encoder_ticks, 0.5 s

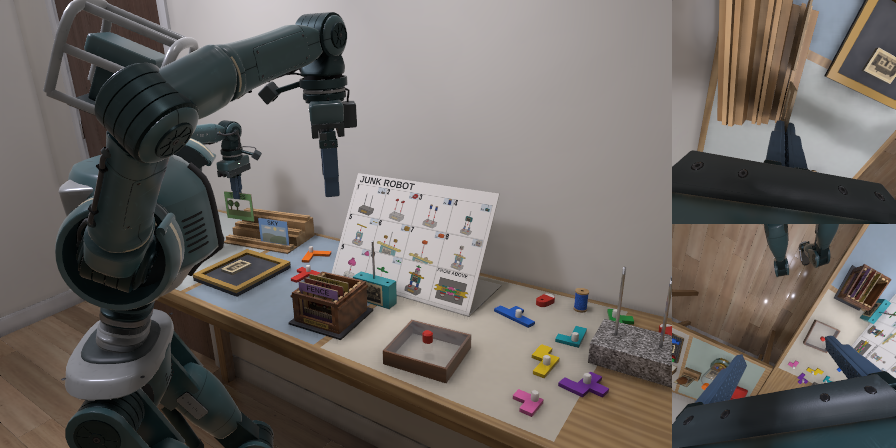R joints 153 35 -119 95 -41 99 -130, 377 -177 451, 0 0 -100, 0 100 0, 110. L joints 79 125 -87 83 -84 85 -74, 100 712 169, 0 1 -100, -53 -85 -1, 2. Torso joints 395. Base. Camera 354 -1004 682, 3 94 -35, 100 -6 -6
3784,2452,691,3133,1576,3173,574,110,2952,3469,1058,2990,1097,3012,1205,2,395,0,0,2048

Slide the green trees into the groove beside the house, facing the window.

3784,2452,691,3134,1576,3173,574,110,2919,3461,1206,3147,1122,3110,1379,0,395,0,0,2048
